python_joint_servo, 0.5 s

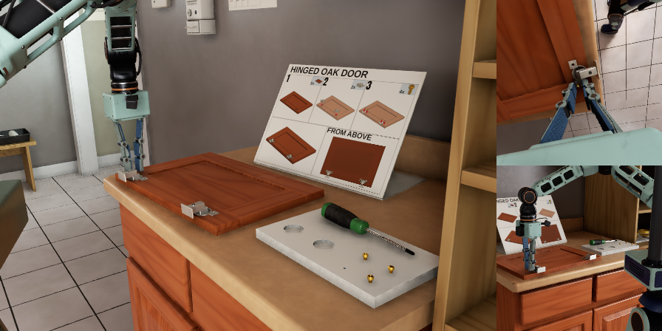R joints -33 55 51 86 -47 63 -21, 274 506 48, 1 -2 -100, -90 -44 0, 17. Torso joints 408. Base. Camera 319 -657 378, 20 93 -29, 98 -22 -3
arm.servo_j([-0.576, 0.959, 0.894, 1.497, -0.815, 1.100, -0.365])
arm.gripper.move(0.017)
torso.move(0.408)
base.move(0.000, 0.000, 0.000)

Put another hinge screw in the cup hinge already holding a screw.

arm.servo_j([-0.477, 0.886, 0.950, 1.552, -0.785, 1.134, -0.410])
arm.gripper.move(0.022)
